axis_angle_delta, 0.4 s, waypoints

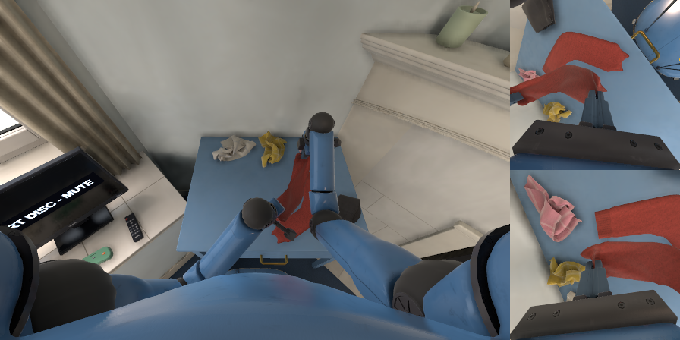R 607 -210 340, 21 0 -98, -98 0 -21, 4. L 341 -65 341, 33 -28 -90, -53 73 -42, 2. Base. Head 0 56. Camera 102 5 979, 55 0 -83, 0 -100 0

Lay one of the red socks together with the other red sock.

right position: -0.1 -0.3 0.0; rotation: 0.92 -0.39 0.01 0.3; gripper: 0.5
left position: -0.1 -0.3 0.0; rotation: 0.95 -0.18 0.26 0.3; gripper: 0.0
base: -2.9 -7.4 -0.1
